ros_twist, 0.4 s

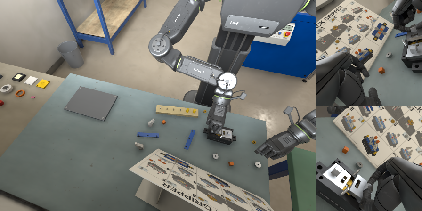R 514 -33 56, 14 0 -99, 99 1 14, 3, tips 14 27 90, 15 47 92, 5 38 53, -9 35 47, -18 35 42. L 564 132 80, 12 -18 -97, -68 70 -22, 13, tips 14 -21 91, 14 -58 91, 5 -37 63, -8 -34 55, -18 -33 50. Base. Camera 855 -163 677, -52 -17 -84, -30 95 -1

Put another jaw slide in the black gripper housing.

right_twist: {linear: {x: 0.001, y: 0.001, z: -0.005}, angular: {x: 0.06, y: -0.05, z: -0.11}}
right_gripper: {position: 0.000}
right_thumb: {thumb_x: 0.000, thumb_y: 0.000, thumb_z: 0.000}
right_index: {index_x: 0.000, index_y: 0.000, index_z: 0.000}
right_middle: {middle_x: 0.000, middle_y: 0.000, middle_z: 0.000}
right_ring: {ring_x: 0.000, ring_y: 0.000, ring_z: 0.000}
right_little: {little_x: 0.000, little_y: 0.000, little_z: 0.000}
left_twist: {linear: {x: 0.000, y: 0.000, z: 0.000}, angular: {x: 0.00, y: 0.00, z: 0.00}}
left_gripper: {position: 0.013}
left_thumb: {thumb_x: 0.000, thumb_y: 0.000, thumb_z: 0.000}
left_index: {index_x: 0.000, index_y: 0.000, index_z: 0.000}
left_middle: {middle_x: 0.000, middle_y: 0.000, middle_z: 0.000}
left_ring: {ring_x: 0.000, ring_y: 0.000, ring_z: 0.000}
left_little: {little_x: 0.000, little_y: 0.000, little_z: 0.000}
cmd_vel: {linear: {x: 0.000, y: 0.000}, angular: {z: 0.000}}
